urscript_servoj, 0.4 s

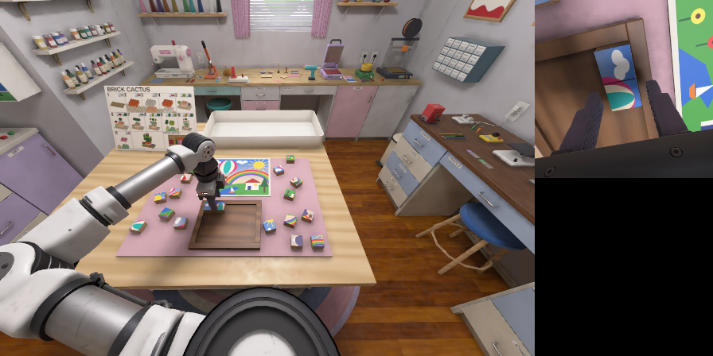R joints -77 93 88 115 86 90 55, 660 146 65, 0 0 -100, 100 -6 0, 46. Torso joints 641. Base. Camera 251 -6 575, 70 -5 -71, -7 -100 0
servoj([-1.3421, 1.6301, 1.5370, 2.0118, 1.5065, 1.5754, 0.9566])
rq_move(148)
set_torso([0.641])
set_base([0.000, 0.000, 0.0000])

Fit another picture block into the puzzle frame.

servoj([-1.3864, 1.6419, 1.5329, 1.7888, 1.4972, 1.5903, 1.1003])
